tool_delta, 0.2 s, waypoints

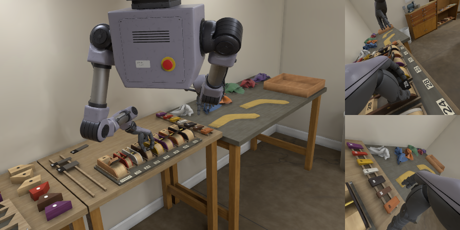R 128 681 1675, -6 100 -4, 38 6 92, 96, tips 15 -12 123, 26 105 124, 5 106 125, -16 106 122, -40 102 103. L -180 776 1425, 15 98 -16, -73 0 -69, 27, tips 15 -26 125, 22 -67 126, 5 -68 126, -11 -40 66, -27 -38 59. Base. Camera 1698, -2 39 92, 100 6 0

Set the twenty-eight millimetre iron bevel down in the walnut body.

R500500500t500500500 L500501500500500500484t500499500i500501500m500502499r500500500l500500499
